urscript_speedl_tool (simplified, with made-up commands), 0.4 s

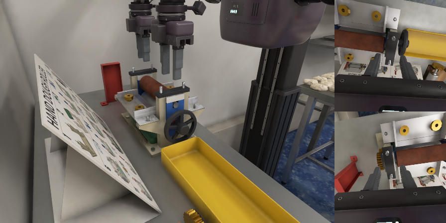R -78 162 695, 0 100 -1, 42 -1 -91, 42. L 8 162 520, 0 100 0, 53 0 -85, 42. Base. Camera 391, 0 47 88, 100 1 0

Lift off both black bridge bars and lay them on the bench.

right: speedl(in_tool([-0.010, -0.005, 0.013, 0.02, 0.01, -0.11]), a=5)
right: rq_move(158)
left: speedl(in_tool([0.008, 0.007, 0.014, 0.00, 0.00, 0.12]), a=5)
left: rq_move(158)
set_base([0.000, 0.000, 0.000])
